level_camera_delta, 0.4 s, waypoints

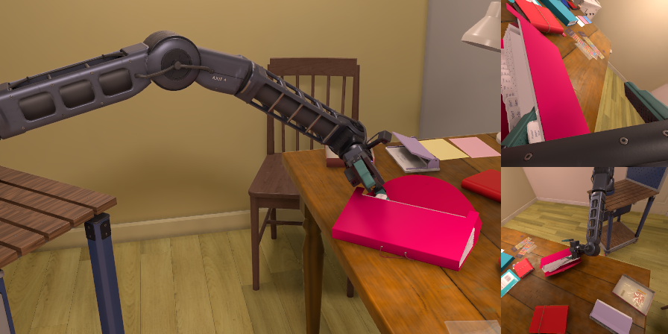R 271 590 1238, 21 31 -93, -50 -78 -37, 110. Camera 689, -1 38 92, 100 4 0

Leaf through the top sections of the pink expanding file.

R503499500500499504499
